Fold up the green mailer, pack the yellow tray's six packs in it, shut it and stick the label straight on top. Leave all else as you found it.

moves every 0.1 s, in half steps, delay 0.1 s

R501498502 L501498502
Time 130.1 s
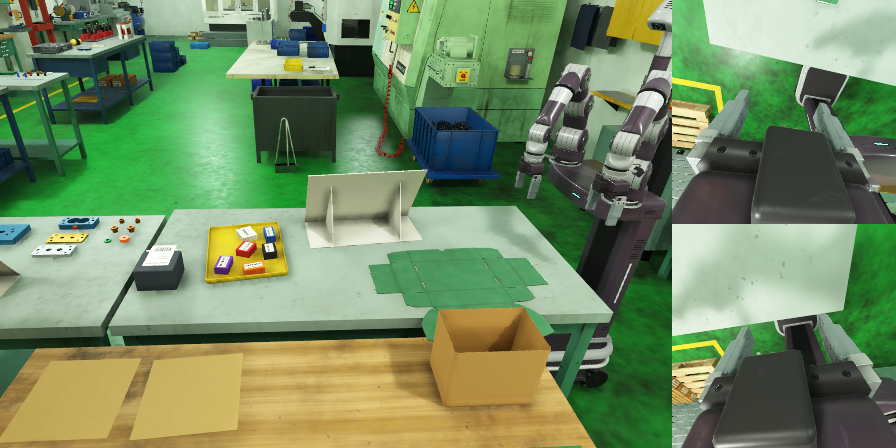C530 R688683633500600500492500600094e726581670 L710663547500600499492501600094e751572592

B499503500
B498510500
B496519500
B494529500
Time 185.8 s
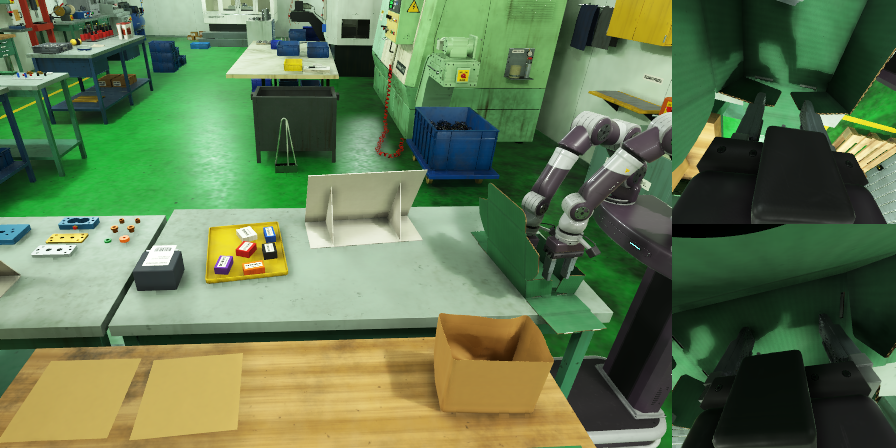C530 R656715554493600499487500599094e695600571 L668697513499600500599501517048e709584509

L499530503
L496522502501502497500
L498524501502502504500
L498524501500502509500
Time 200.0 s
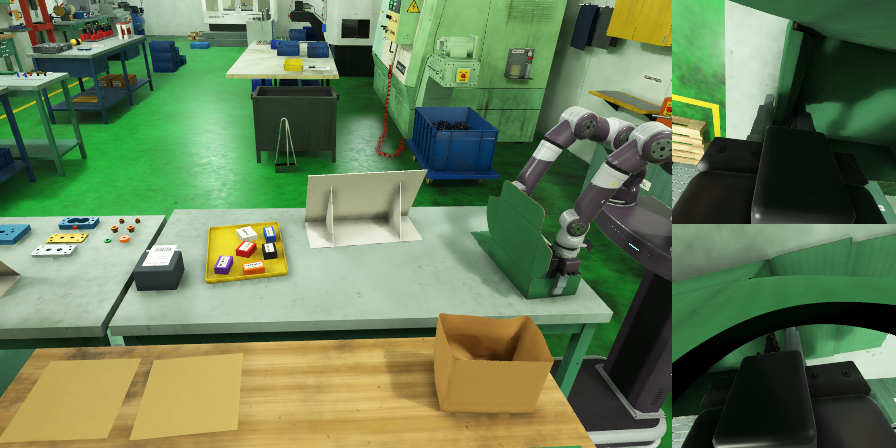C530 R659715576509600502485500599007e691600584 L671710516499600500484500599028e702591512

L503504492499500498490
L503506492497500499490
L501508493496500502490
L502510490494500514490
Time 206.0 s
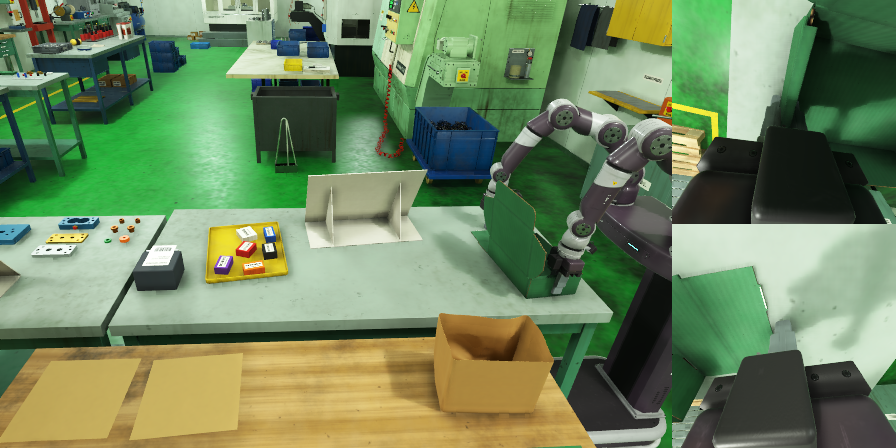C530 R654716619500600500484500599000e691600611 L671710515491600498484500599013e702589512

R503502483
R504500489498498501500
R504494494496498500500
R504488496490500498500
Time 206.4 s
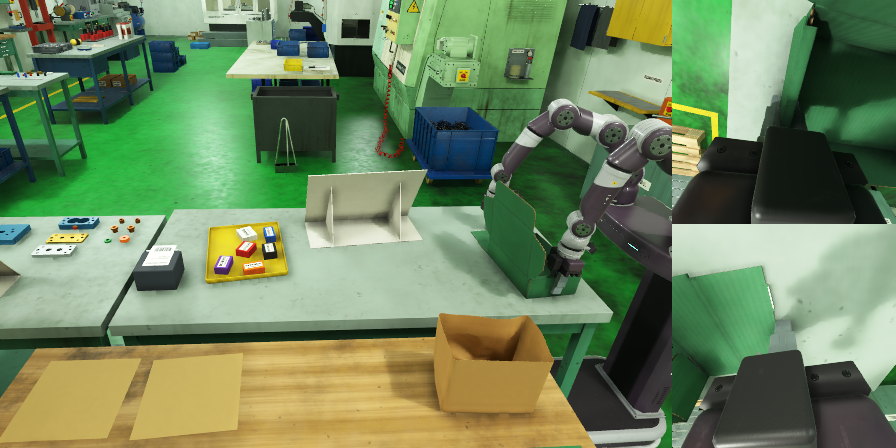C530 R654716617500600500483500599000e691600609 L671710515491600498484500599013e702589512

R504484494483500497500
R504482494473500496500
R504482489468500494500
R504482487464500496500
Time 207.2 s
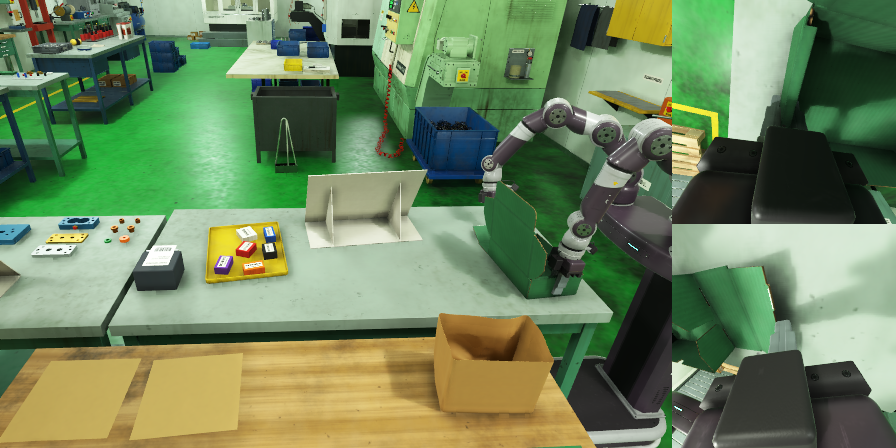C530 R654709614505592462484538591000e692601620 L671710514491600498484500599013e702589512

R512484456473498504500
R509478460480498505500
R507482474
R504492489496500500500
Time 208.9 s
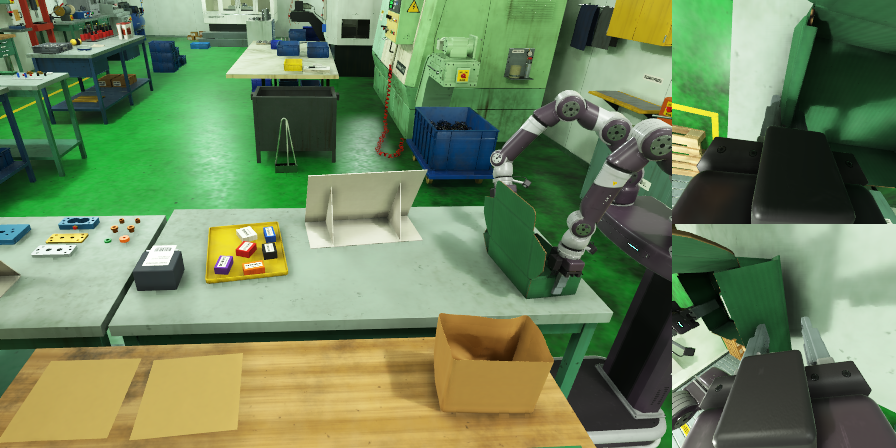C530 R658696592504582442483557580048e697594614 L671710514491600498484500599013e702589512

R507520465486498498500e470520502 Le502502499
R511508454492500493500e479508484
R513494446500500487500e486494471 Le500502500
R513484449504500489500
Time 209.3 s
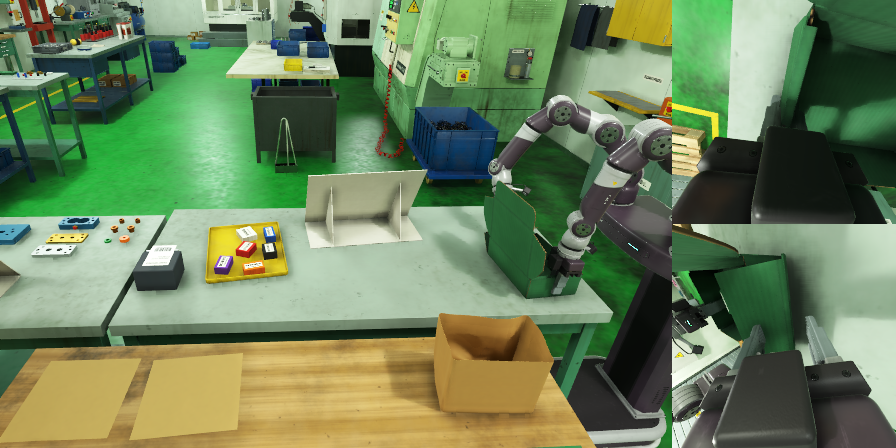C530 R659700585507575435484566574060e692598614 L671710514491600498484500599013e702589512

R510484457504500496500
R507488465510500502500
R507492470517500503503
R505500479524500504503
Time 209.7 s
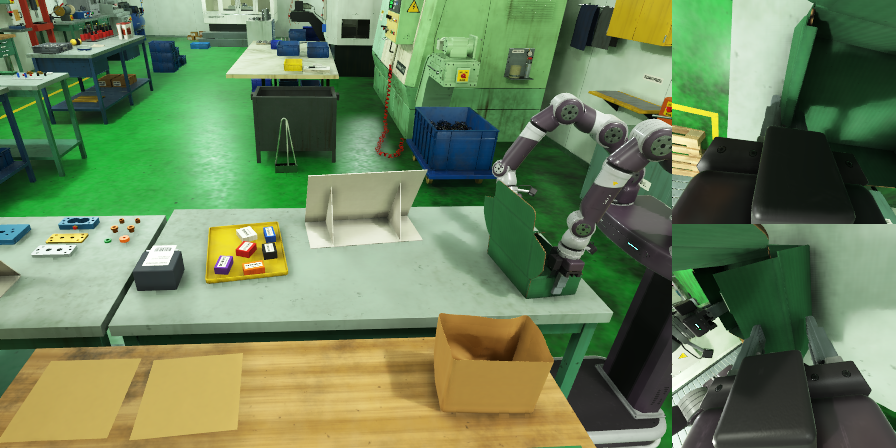C530 R661697576511578438487563577060e693594607 L671710514491600498484500599013e702589512

R504506489530500505496
R502510495532498506500
R503510496534498505497
R502510499531500504500
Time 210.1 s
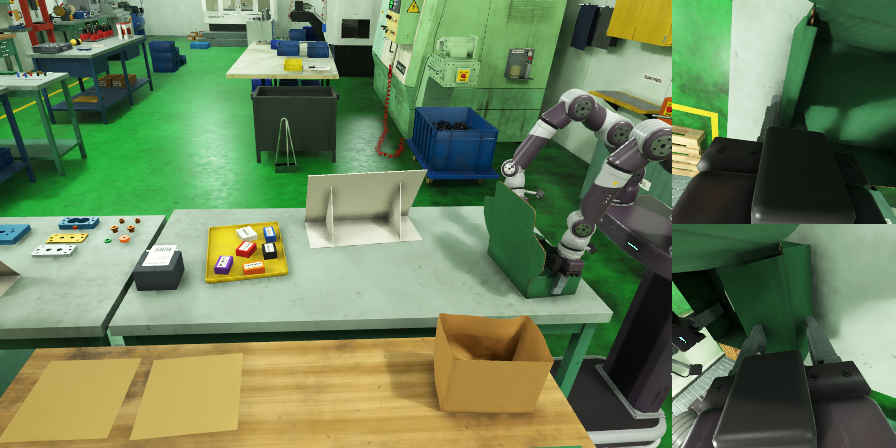C530 R661698573508589455485546588059e696589599 L671710514491600498484500599013e702589512

R500510500530500505496
R501512502530500505500
R501512502530500505492
R502516504529500504500
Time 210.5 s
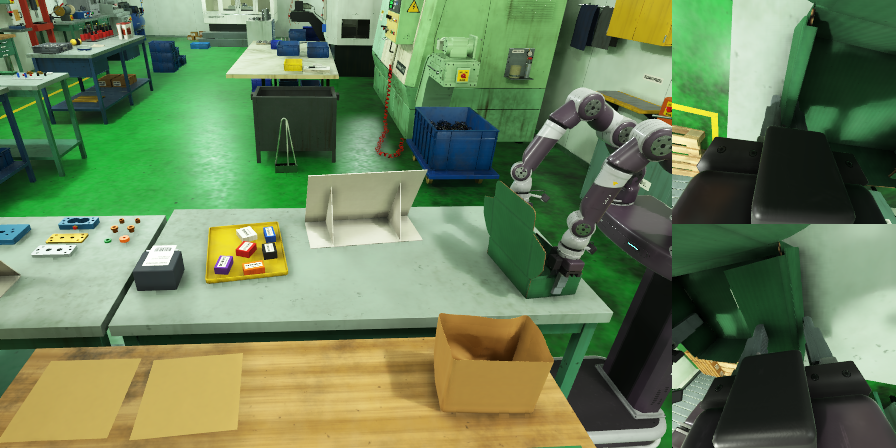C530 R661700573504597475484525595052e698587592 L671710514491600498484500599013e702589512

R501522506529500504493
R500526509526500503500
R500526509521500503500
R501530506513500503500
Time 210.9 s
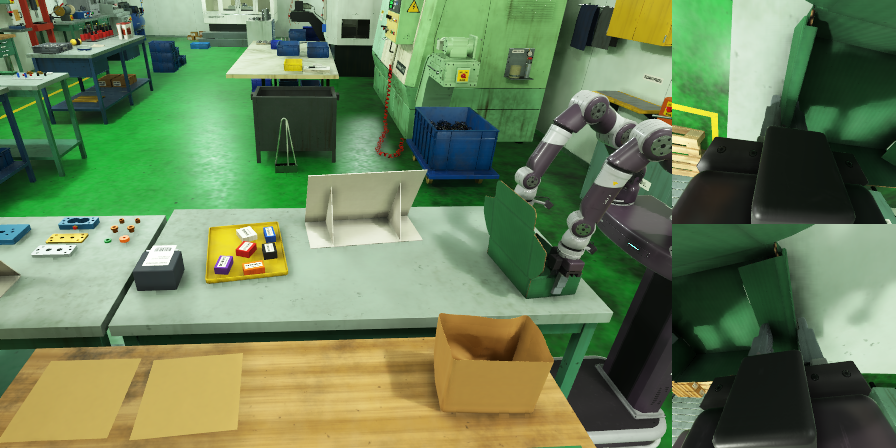C530 R661704574501600494483506598038e698588586 L671710514491600498484500599013e702589512

R502534504
R504530503
R502520504500500500488
R501508506
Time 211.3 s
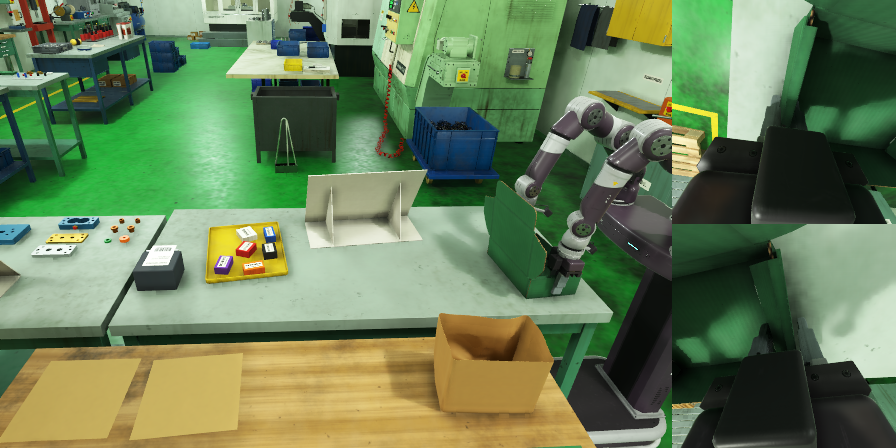C530 R661710575500600499483501599038e695592584 L671710514491600498484500599013e702589512

R501498511501500502481
R499496512
R499498512502500499490
R499500507502498499492
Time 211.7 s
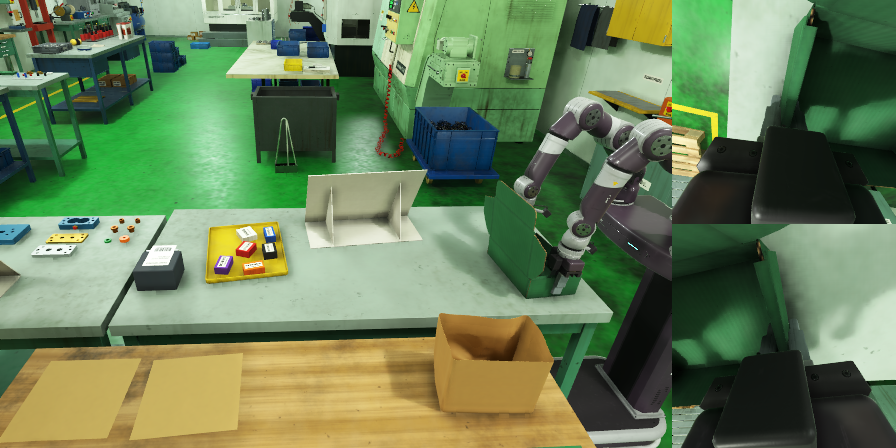C530 R661711576500600499484501599016e694592585 L671710514491600499484500599013e702589512

R503502505502500504492
R503504505501500515493
R503504505498500523493
R504506504499500507493
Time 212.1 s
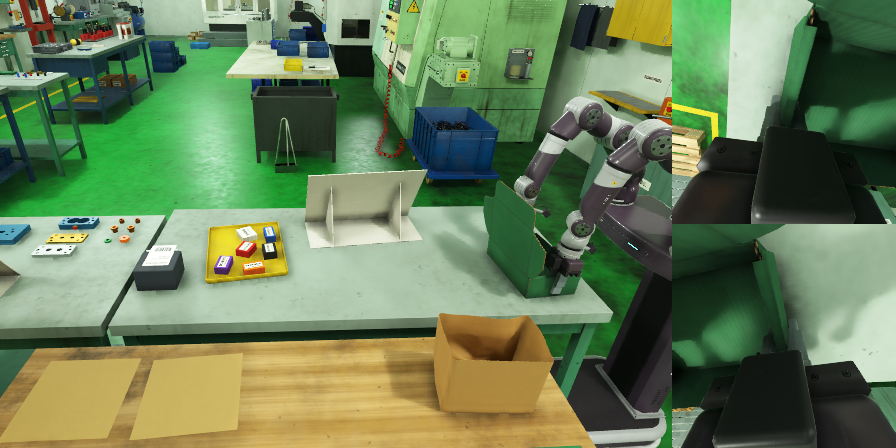C530 R660711577496600499483500599014e695592585 L670710515491600498484500599013e702589512

R504508504504498485493
R504508503502498490500
R501510502498500505500
R504510503498500510500
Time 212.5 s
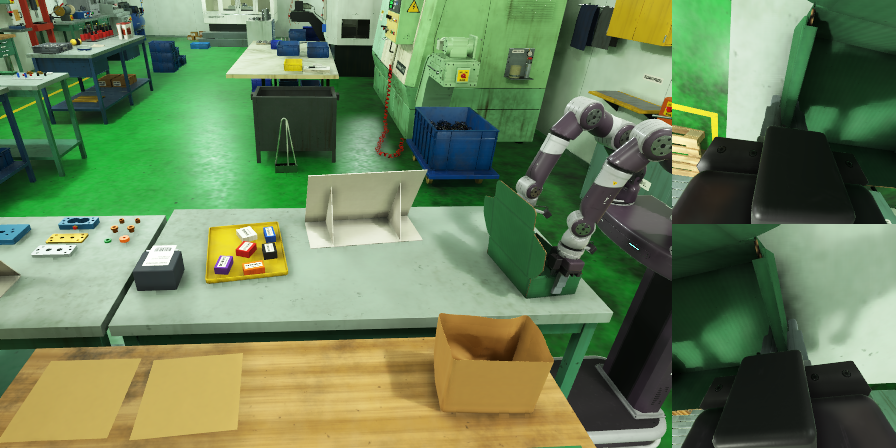C530 R661711577496600499483500599013e695592585 L671710515491600498484500599013e702589512

R504510503
hold
hold
R502484504 L498480501
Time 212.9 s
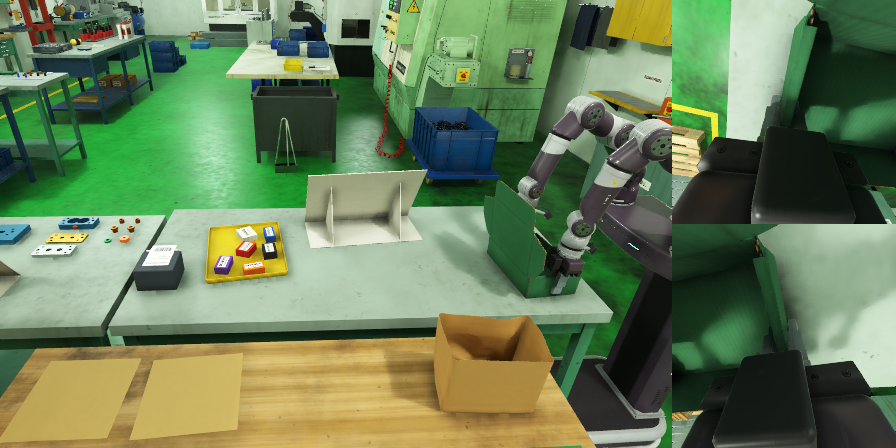C530 R660712577492600499483500599013e695592585 L671710515491600498484500599013e702589512

R496456502500502500500 L494456505500502500500
R489426501500502500500 L484430504
R485414496500504500500 L475416499501504502500
R479408495500506500500 L464408496501506502500
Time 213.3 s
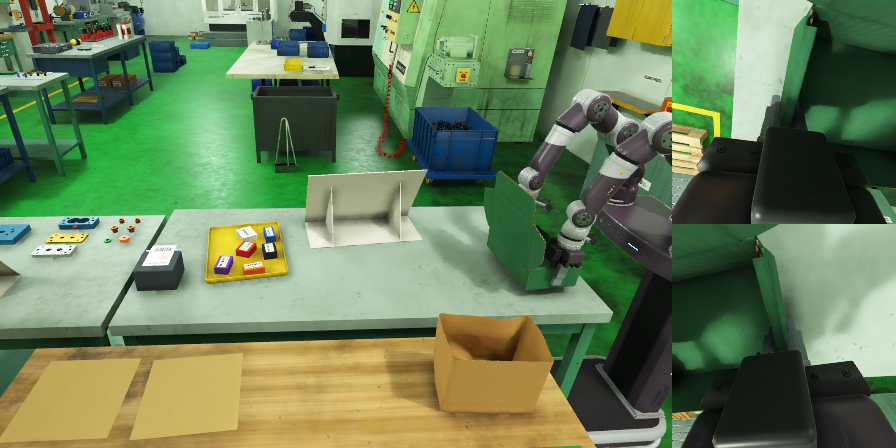C530 R658702577492600499485500599013e700587586 L668701515491600498485501599013e707584512

R474408493500506500500 L457408495502508499500
R469408491499508498500 L451408495502508499500
R466412490499508498500 L448412495500508500500
R471428492500506500500 L455428496501506502500
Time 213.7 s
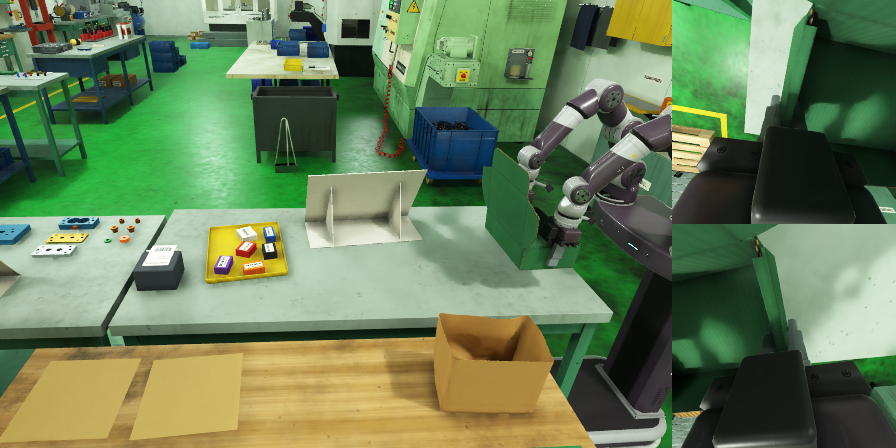C530 R652683576492600499490500600013e707579588 L659682513491600499490500600013e714577509

R481448494500504500500 L468448498501504502500
R491472496 L482472500
R498488496
L499496503
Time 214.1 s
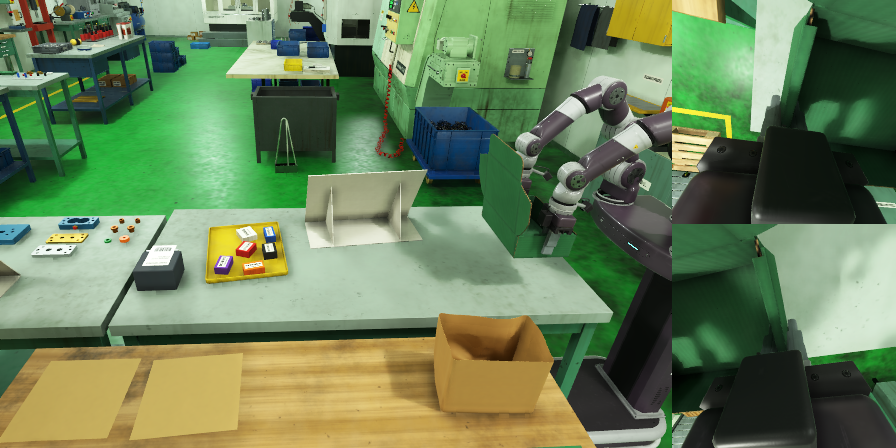C530 R649674575492600500493499600013e709577588 L653673512491600499493500600013e715576508

hold
hold
B499498501
B496494504
B493490508
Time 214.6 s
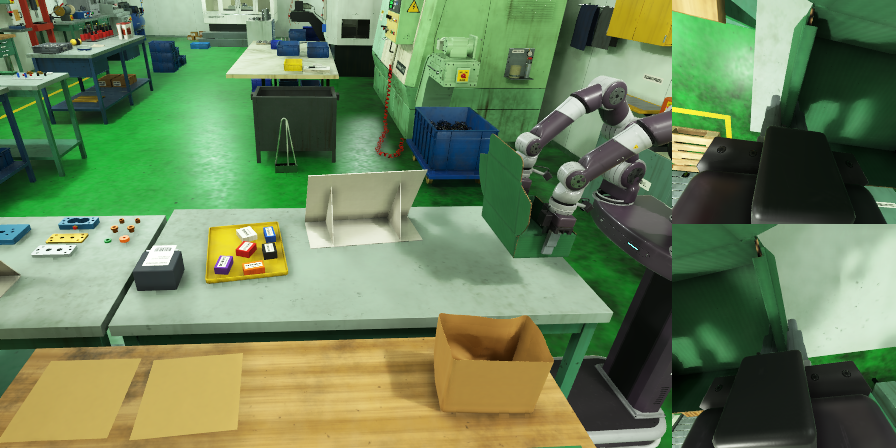C530 R649674575492600500493499600013e709577589 L654673512491600499493500600013e715576508

B489486511
B486482514
B484478517
B481474520
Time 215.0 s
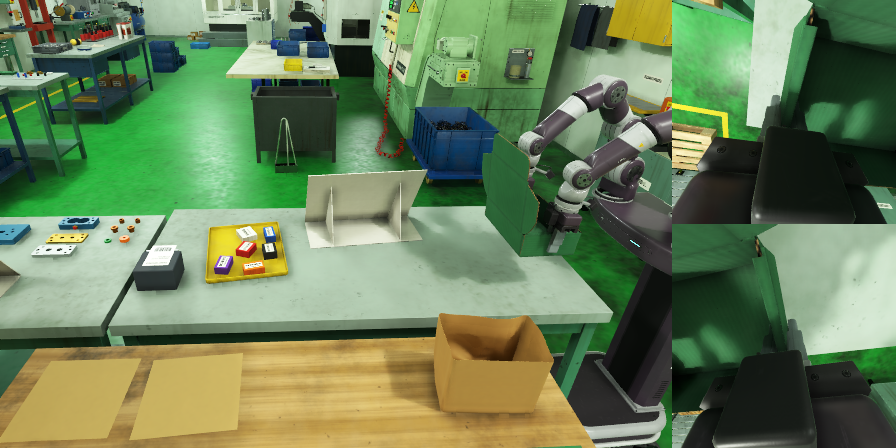C530 R652674578492600500489499599013e712577593 L660673515491600499489500599013e721576512

B478470523
B476466526
B474462529
B471459532
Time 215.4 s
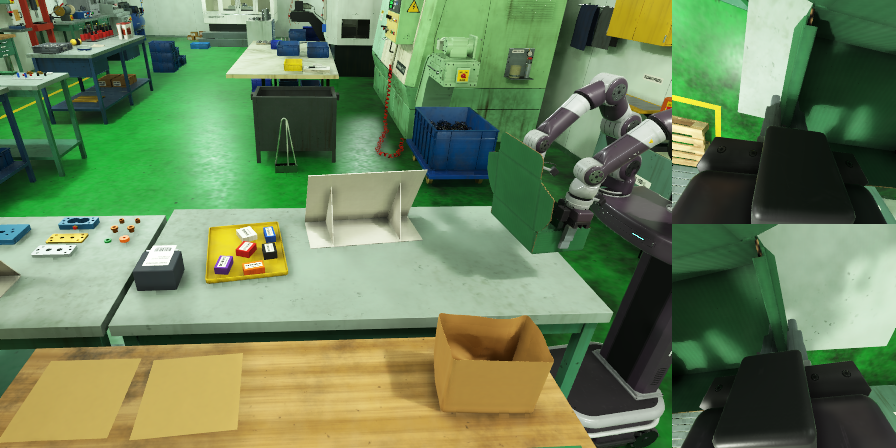C530 R659674583492600499482499598013e717577602 L671673521491600498482500598013e731576522

B469456534
B467453536
B465449538
B463447540
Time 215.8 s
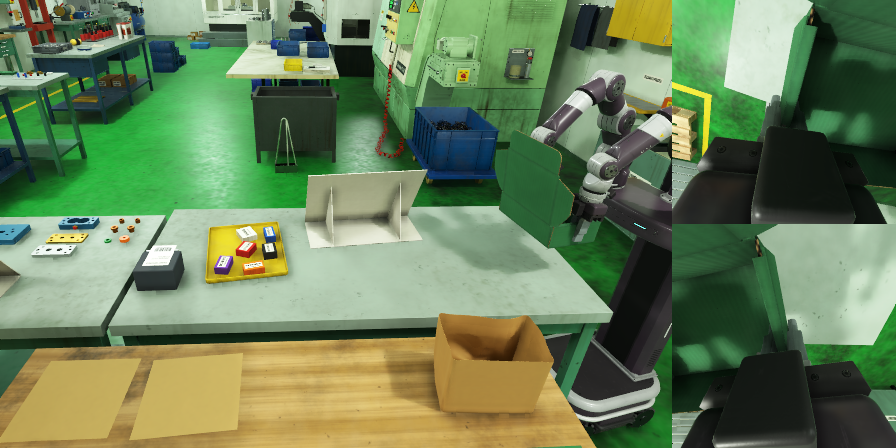C530 R668674592492600499472499596013e724577616 L686673531491600497473500596013e745576538

B462445542
B461443543
B459441545
B458439546
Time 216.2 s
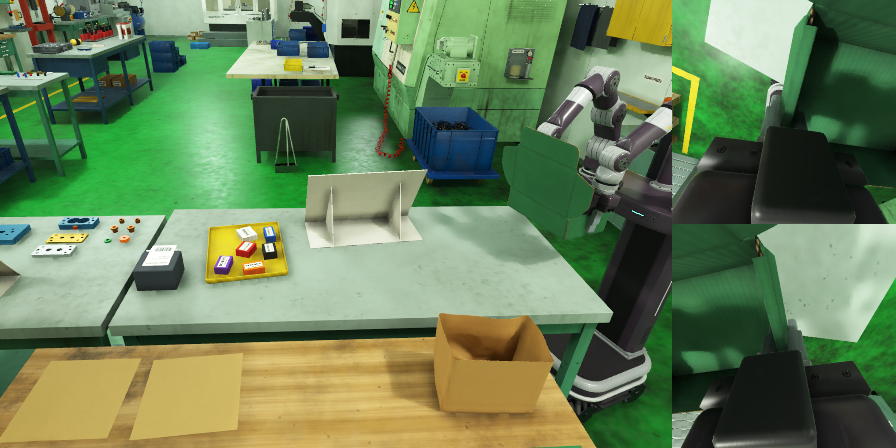C530 R678674604492600498461499592013e730577634 L703673546492600496461500592013e760576559

B458437547
B457437548
B456436548
B456436548
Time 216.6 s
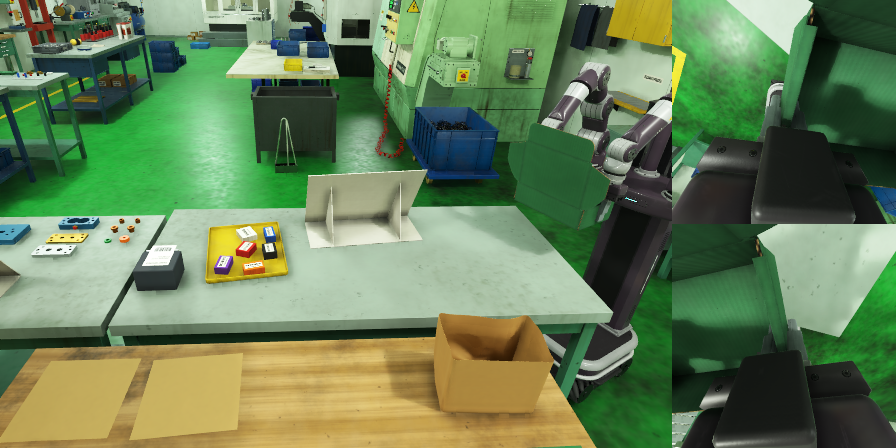C530 R687674619493600496448499586013e734577655 L720673565493600495449500586013e775576586

B456435549
B457436549
B457436548
B457437547
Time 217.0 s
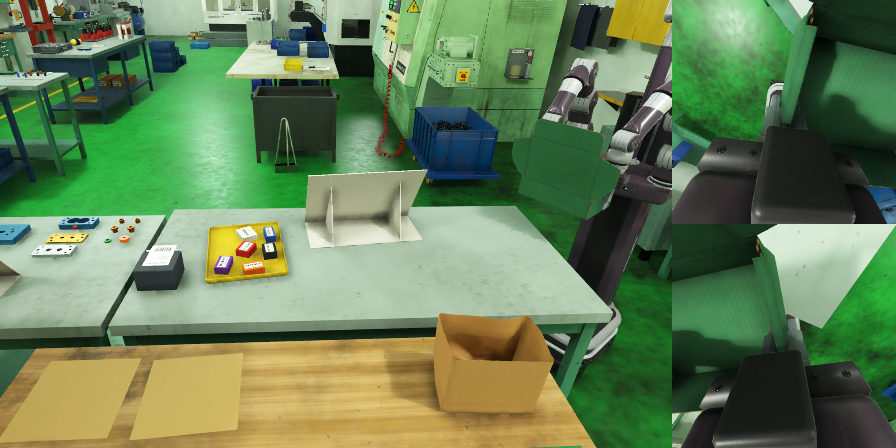C530 R694674635493600495437499578013e736577678 L734673586493600494437500578013e785576615

B457438547
B459440546
B460441545
B461443543
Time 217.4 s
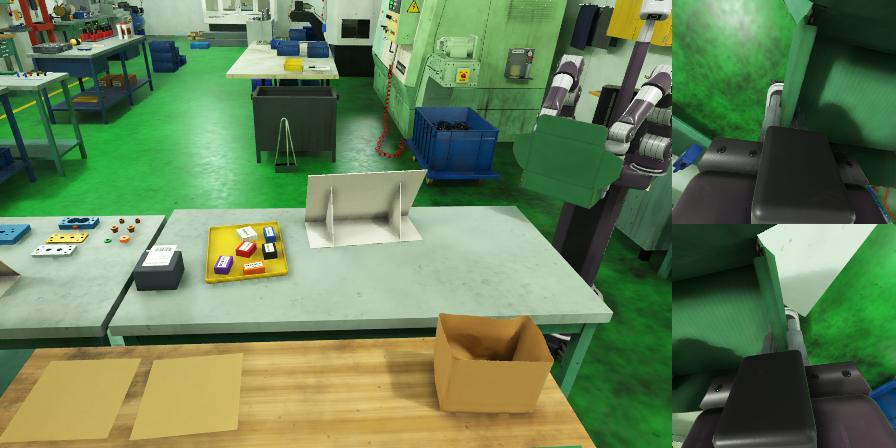C530 R698674652494600495427499568013e734577700 L745673609494600493427500568013e792576644

B462445541
B464448540
B465450538
B467453536
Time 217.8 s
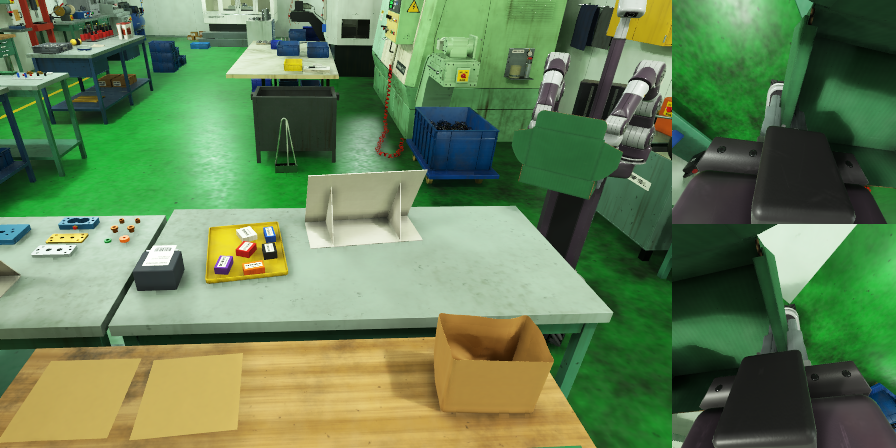C530 R700674666495600494419499559013e730577719 L751673629495600492419500559013e794576670

B469456533
B472460531
B474463528
B476467525
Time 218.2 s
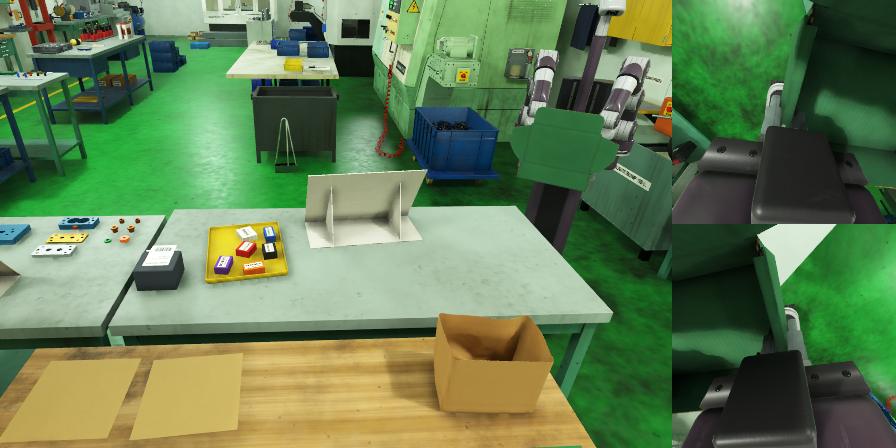C530 R700674678495600493414499551013e725577734 L755673646496600492414500551013e794576692

B479471522
B482475520
B485478517
B487482514
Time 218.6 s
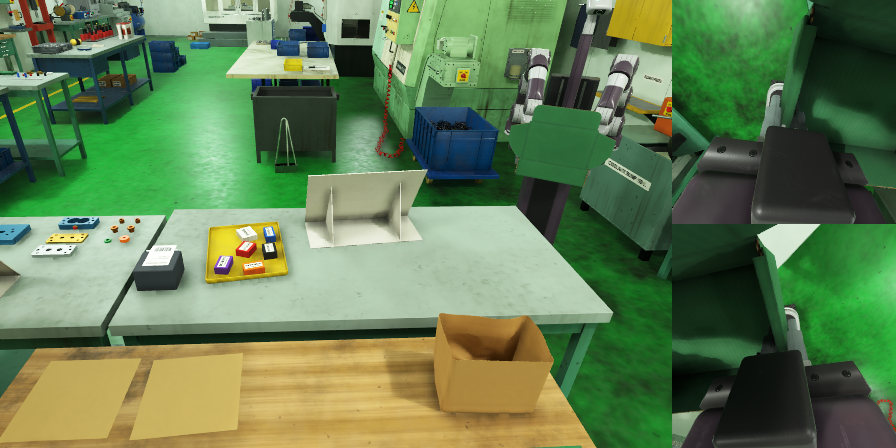C530 R700674686496600493411499545013e721577744 L756673658496600492411500546013e792576707

B490487510
B493491507
B497495504
hold
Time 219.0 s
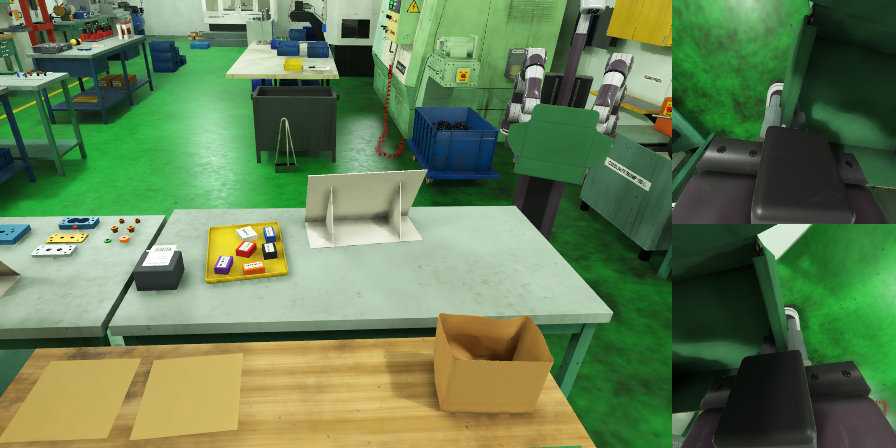C530 R699674690496600493410499543013e718577749 L757673663497600492410501543013e791576714

B501497500
B502493501
R504498503499500498500 B503488502
R500498504 B504485503
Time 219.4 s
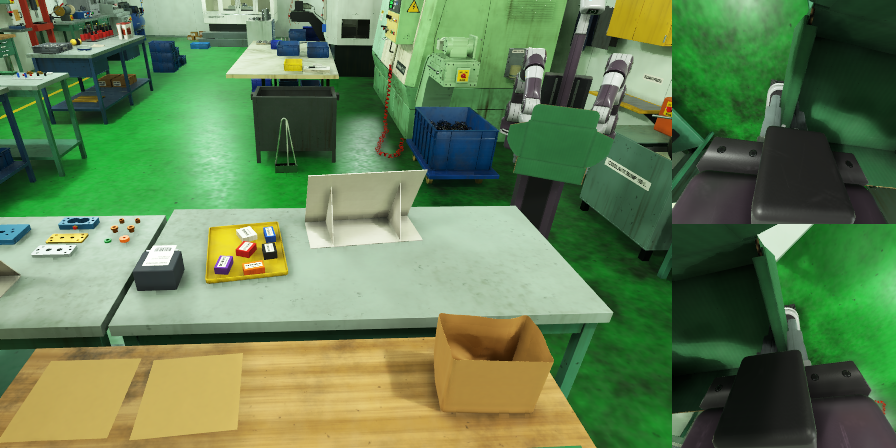C530 R698674689496600493410499543013e717577749 L756673663496600492410500543013e790576715

B506481504
B507477504
B508473505
B509470506
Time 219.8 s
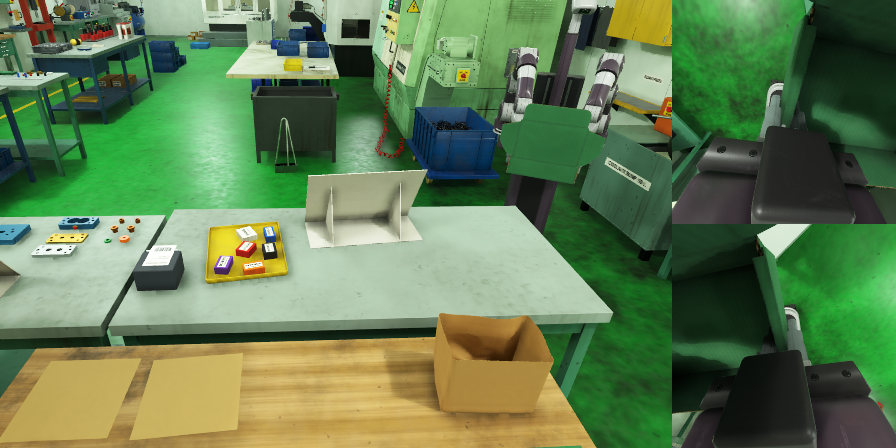C530 R690674690496600493409499542013e709577750 L748673664497600492409500542013e782576716

B510466507
B511462507
B513459508
B514456509
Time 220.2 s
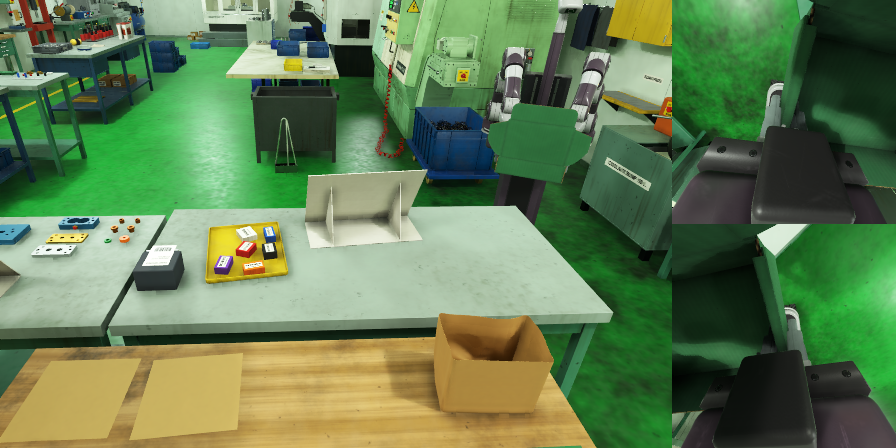C530 R677674691496600493408499540013e695577751 L735673666497600492408500540013e769576718

B514453509
B515450509
B516447510
B517444511
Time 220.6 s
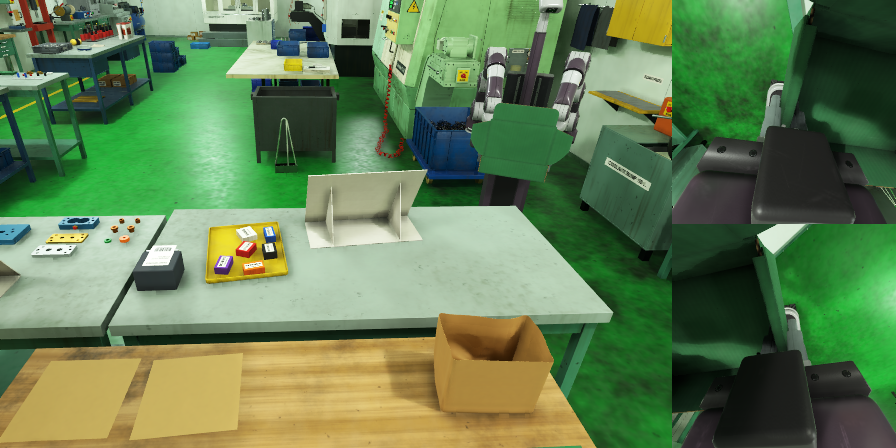C530 R659674691497600493407499537013e676577751 L718673668497600491407500537013e751576721

B518441512
B519439512
B519436512
B520434512
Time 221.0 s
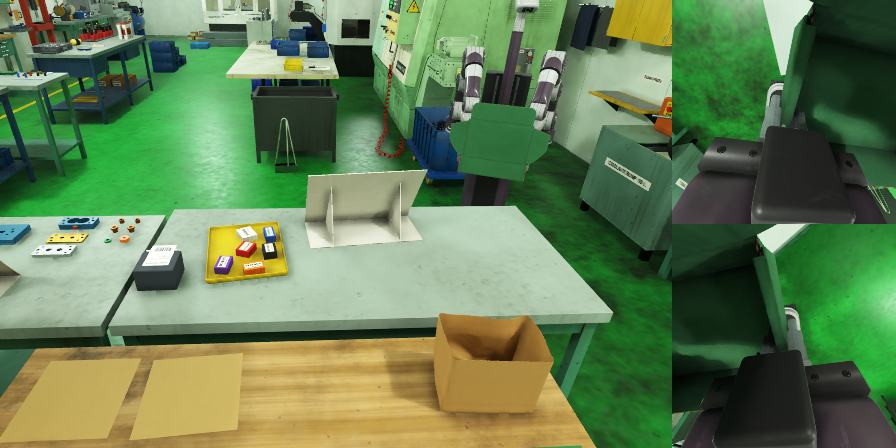C530 R636674691497600493406500534013e652577752 L696673669497600491406500534013e728576724

B520433513
B521431513
B522430514
B522428514
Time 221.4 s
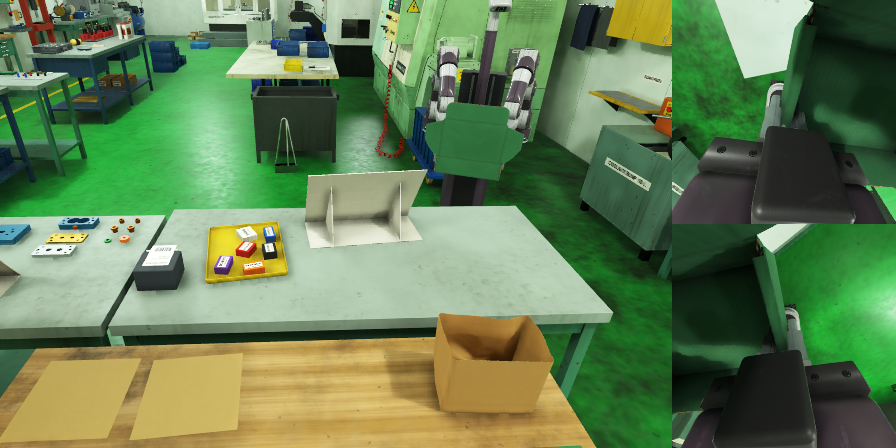C530 R610674690497600493405500531013e624577751 L671673671498600491405500531013e701576726

B522427514
B523426514
B523425515
B523425515
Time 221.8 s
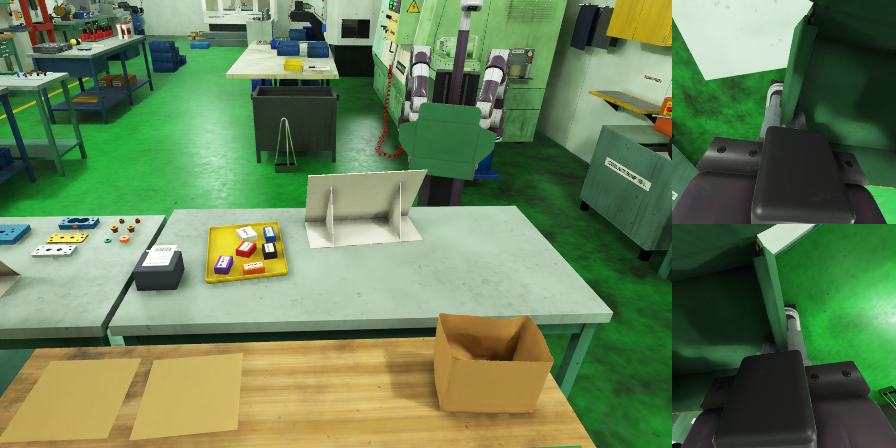C530 R582674687497600492404500527013e594577749 L643673671498600491404500527013e672576727

B523425515
B523424514
B523424514
B523424514
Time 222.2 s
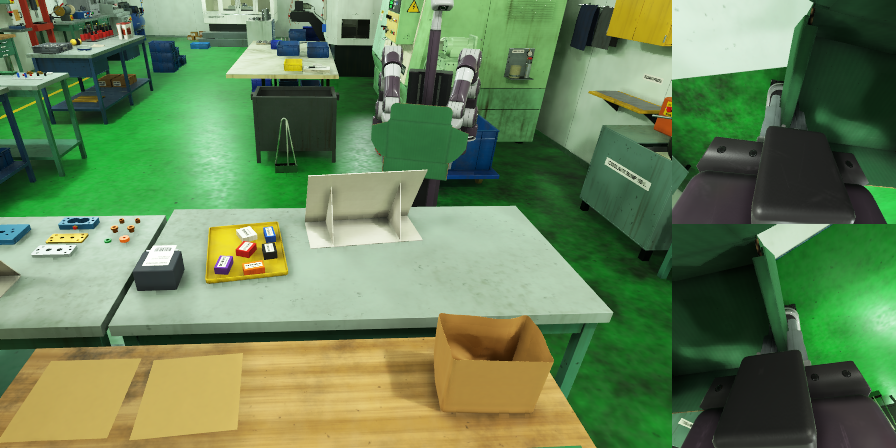C530 R554674683498600492403500523013e563577746 L616673670498600491403500523013e642576727

B523425515
B523426515
B523427514
B522428514
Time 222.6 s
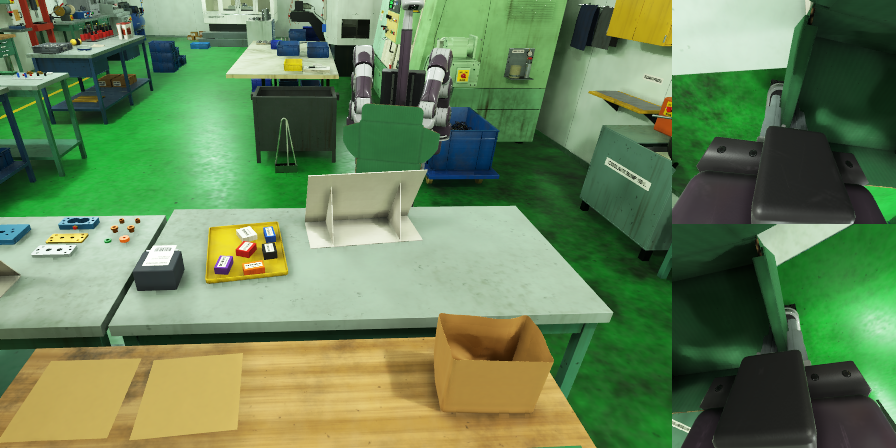C530 R526674679498600492402500518013e532577741 L588673667499600491402501518013e611576726

B522429514
B521431513
B521432513
B520434513
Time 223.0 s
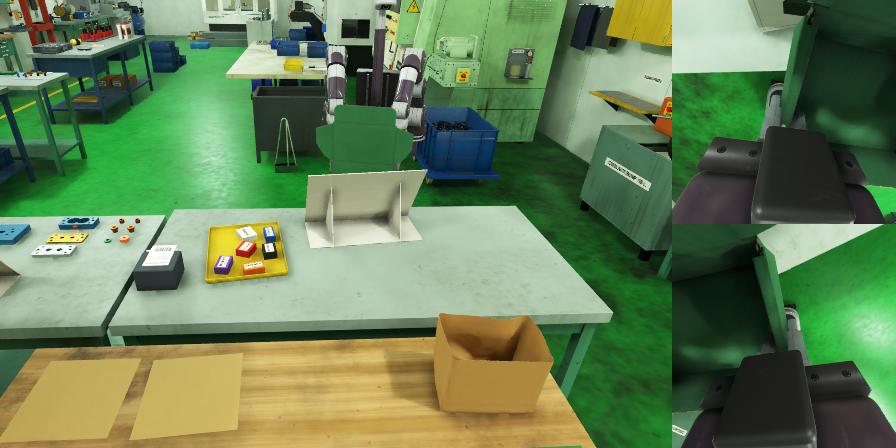C530 R499674673499600492401500515013e503577736 L562673664499600491401501515013e583576724

B519436512
B519439512
B518441511
B517443511
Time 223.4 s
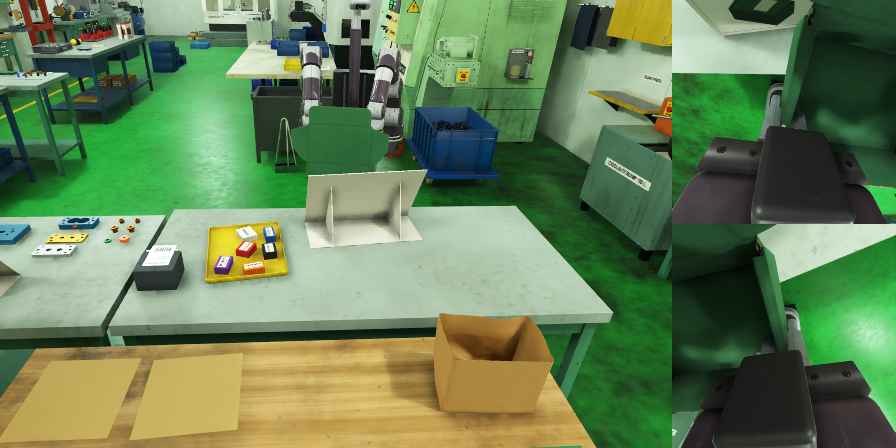C530 R476674667499600492401500511013e477577730 L539673660500600491401501511013e557576721

B516446510
B516449510
B515452509
B513455509
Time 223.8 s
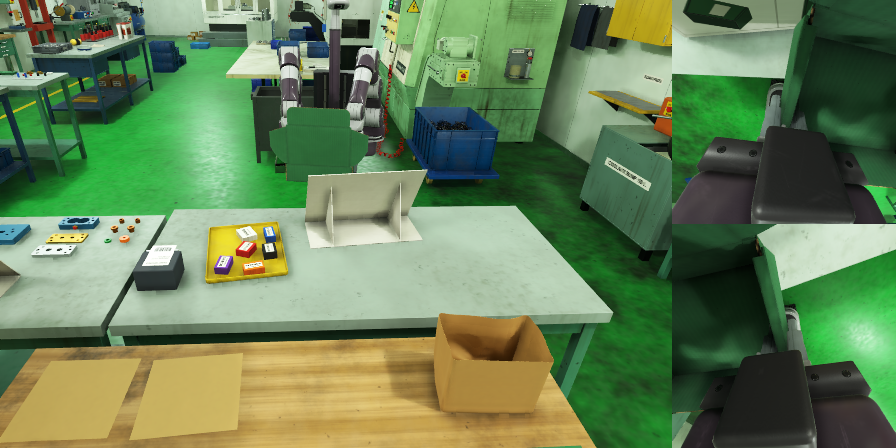C530 R457674661499600492400500508013e455577724 L520673657500600491400501508013e536576717

B512459508
B511462508
B511465507
B510469506
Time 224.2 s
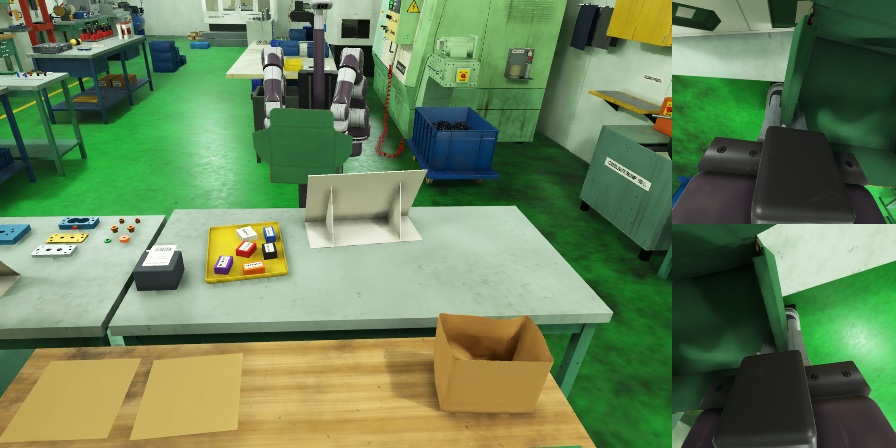C530 R442674657499600492400500506013e439577719 L505673654500600491400501506013e519576715

B508473505
B507476504
B506480504
B505484503
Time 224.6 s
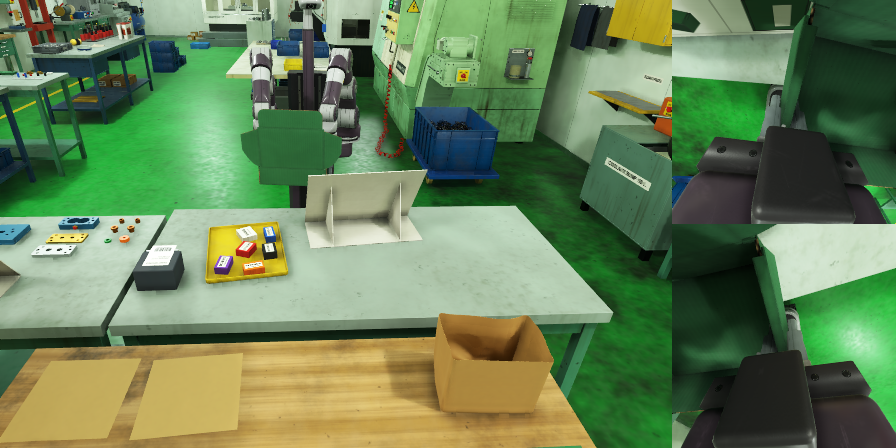C530 R432674653499600492400500504013e427577716 L496673651500600491400501504013e508576712

B503488502
B502492502
B501496501
hold
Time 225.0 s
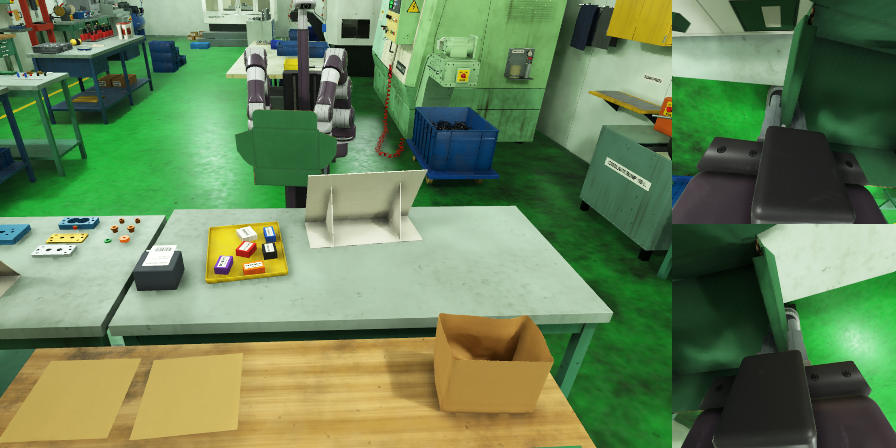C530 R428674652500600492400500503013e422577714 L492673650500600491400501503013e503576711

hold
hold
hold
R499498503500500500500 L499498503500500500500
B501498500
